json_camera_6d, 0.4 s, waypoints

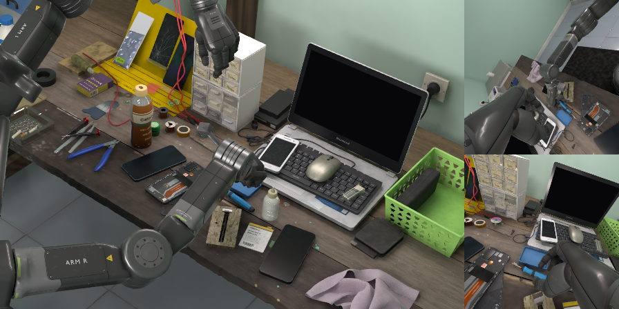R 2 65 1823, -32 56 76, 69 -41 59, 10, tips 15 29 124, 16 64 125, 6 44 74, -10 40 66, -22 39 59. L -46 -190 1678, -5 63 78, -54 -67 50, 16, tips 15 -25 124, 15 -68 126, 6 -44 74, -10 -40 67, -22 -39 60. Camera 1264, 7 -77 -63
{"right": {"position": [0.002, 0.065, 1.823], "rotation": [-0.644, -0.721, 0.255, 0.694, -0.411, 0.592], "gripper": 0.010, "thumb": [0.015, 0.029, 0.124], "index": [0.016, 0.064, 0.125], "middle": [0.006, 0.044, 0.074], "ring": [-0.010, 0.040, 0.066], "little": [-0.022, 0.039, 0.059]}, "left": {"position": [-0.046, -0.190, 1.678], "rotation": [-0.839, 0.393, -0.375, -0.541, -0.673, 0.504], "gripper": 0.016, "thumb": [0.015, -0.025, 0.124], "index": [0.015, -0.068, 0.126], "middle": [0.006, -0.044, 0.074], "ring": [-0.010, -0.040, 0.067], "little": [-0.022, -0.039, 0.060]}}

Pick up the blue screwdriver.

{"right": {"position": [0.001, 0.074, 1.829], "rotation": [-0.647, -0.717, 0.260, 0.695, -0.415, 0.587], "gripper": 0.010, "thumb": [0.015, 0.029, 0.124], "index": [0.016, 0.064, 0.125], "middle": [0.006, 0.044, 0.074], "ring": [-0.010, 0.041, 0.067], "little": [-0.022, 0.039, 0.060]}, "left": {"position": [-0.052, -0.181, 1.684], "rotation": [-0.839, 0.396, -0.374, -0.542, -0.671, 0.506], "gripper": 0.016, "thumb": [0.015, -0.025, 0.124], "index": [0.016, -0.068, 0.125], "middle": [0.006, -0.044, 0.073], "ring": [-0.010, -0.040, 0.067], "little": [-0.021, -0.039, 0.060]}}
